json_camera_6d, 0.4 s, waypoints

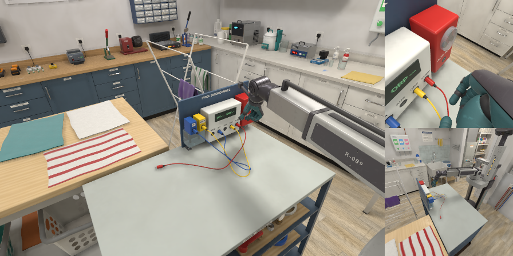R 248 -36 1080, -46 74 48, 69 -4 72, 7, tips 18 29 104, 18 66 105, 6 36 86, -8 31 78, -18 32 70. Base. Camera 708, -4 -85 -53
{"arm": {"position": [0.248, -0.036, 1.080], "rotation": [-0.559, -0.669, 0.490, 0.688, -0.044, 0.725], "gripper": 0.007, "thumb": [0.018, 0.029, 0.104], "index": [0.018, 0.066, 0.105], "middle": [0.006, 0.036, 0.086], "ring": [-0.008, 0.031, 0.078], "little": [-0.018, 0.032, 0.070]}, "base": [0.000, 0.000, 0.000]}

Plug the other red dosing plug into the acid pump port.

{"arm": {"position": [0.114, -0.009, 1.023], "rotation": [-0.803, -0.536, 0.259, 0.442, -0.244, 0.863], "gripper": 0.007, "thumb": [0.018, 0.029, 0.104], "index": [0.018, 0.066, 0.105], "middle": [0.006, 0.036, 0.086], "ring": [-0.008, 0.031, 0.077], "little": [-0.018, 0.032, 0.070]}, "base": [0.000, 0.000, 0.000]}
